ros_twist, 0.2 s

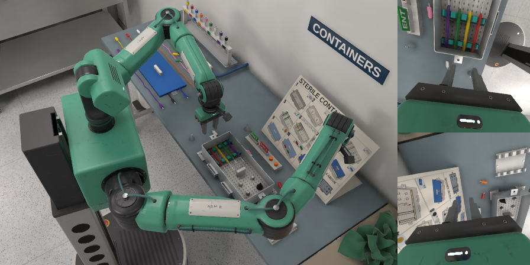R 745 -234 186, 0 0 -100, -98 -21 0, 27. L 450 98 124, 0 0 -100, -98 -21 0, 40. Base. Camera 83 -794 1274, 21 60 -77, 94 -34 0

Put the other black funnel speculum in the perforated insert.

right_twist: {linear: {x: 0.000, y: 0.002, z: 0.000}, angular: {x: 0.00, y: 0.00, z: 0.00}}
right_gripper: {position: 0.027}
left_twist: {linear: {x: -0.014, y: 0.240, z: -0.002}, angular: {x: -0.01, y: 0.02, z: 0.04}}
left_gripper: {position: 0.040}
cmd_vel: {linear: {x: 0.000, y: 0.000}, angular: {z: 0.00}}
